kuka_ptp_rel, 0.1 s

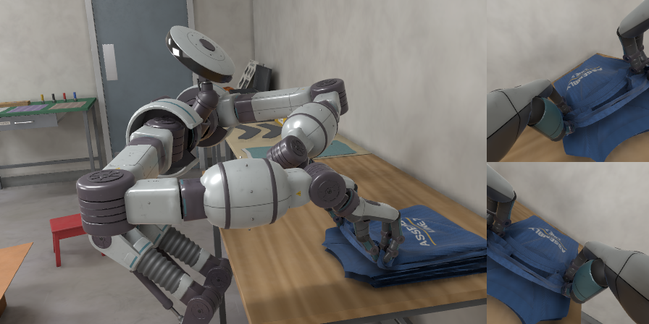R joints 117 84 -81 110 90 -42 -1, 728 -443 74, 17 8 -98, 89 42 19, 0, tips 22 45 153, 30 64 155, 8 62 155. L joints 135 -6 -99 101 -119 110 -52, 635 -256 72, 16 7 -98, -89 -43 -18, 0, tips 22 -45 153, 31 -67 155, 3 -60 154. Torso joints 274. Base. Camera 678 -1488 608, -24 93 -28, 97 24 -5

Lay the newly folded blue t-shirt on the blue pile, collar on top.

L: PTP_REL {A1 -0.08, A2 -0.11, A3 0.01, A4 -0.22, A5 0.14, A6 0.01, A7 -0.10}
